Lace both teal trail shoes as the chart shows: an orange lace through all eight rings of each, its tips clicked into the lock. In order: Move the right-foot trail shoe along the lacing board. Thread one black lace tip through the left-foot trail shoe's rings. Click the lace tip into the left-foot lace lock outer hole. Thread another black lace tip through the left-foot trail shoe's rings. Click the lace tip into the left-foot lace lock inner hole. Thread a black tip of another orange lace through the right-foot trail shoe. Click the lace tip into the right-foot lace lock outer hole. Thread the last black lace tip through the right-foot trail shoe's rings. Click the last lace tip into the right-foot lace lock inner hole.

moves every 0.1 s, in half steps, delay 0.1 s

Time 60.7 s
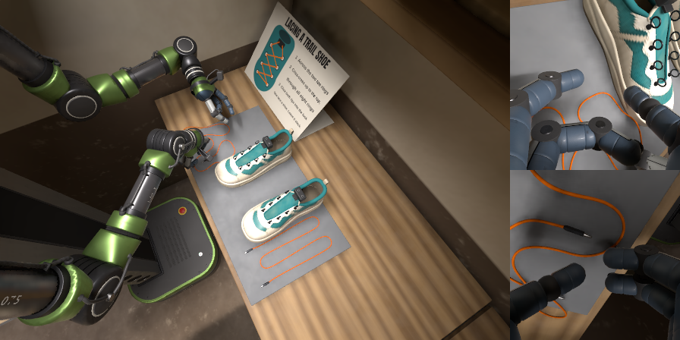C565 R448688349494600506446502416014t500484629i512515631m488515630e420622248 L476668380560570461489460409015t500534645i512482647m488521597e381621361

R496518502488466479500
hold
R499506498497490493500
R499500498
hold
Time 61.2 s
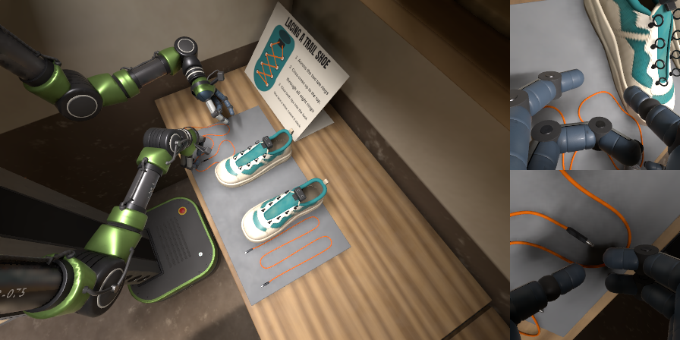C565 R448691349504600499463501407014t500484629i512515631m488515630e421622250 L477668380560570461489459409015t500534645i512482647m488521597e382621361

hold
R505512502497498499500
R512524503496496495500
R513530505493496495500
R510528502
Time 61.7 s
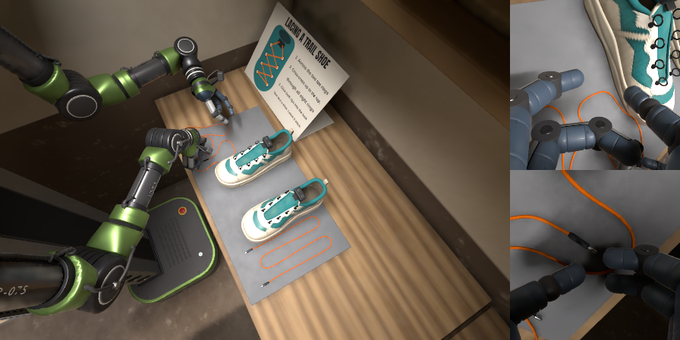C565 R450693350506600497464499407014t500484629i512515631m488515630e421622252 L476668380560570461489459409015t500534645i512482647m488521597e382621361

R504522500
R503520496
R501512497
hold
hold
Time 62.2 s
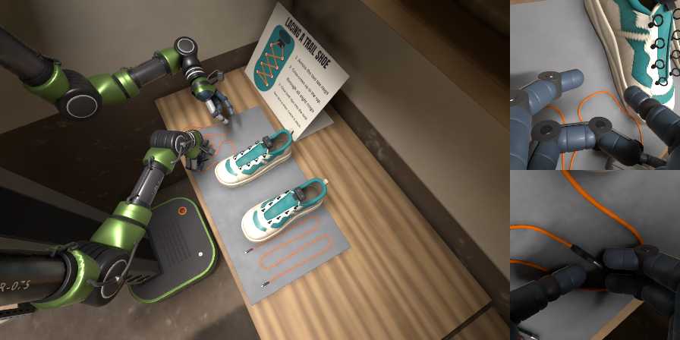C565 R451697350507600496465499406014t500484629i512515631m488515630e421622254 L476668380560570461489459409015t500534645i512482647m488521597e382621361

Rt500499501
hold
Rt500503501i500496500m500496500
Rt500504501i500495500m500495500
Ri500495500
Rt500505500i500495500m500495500
Rt500505500i500495500m500495500
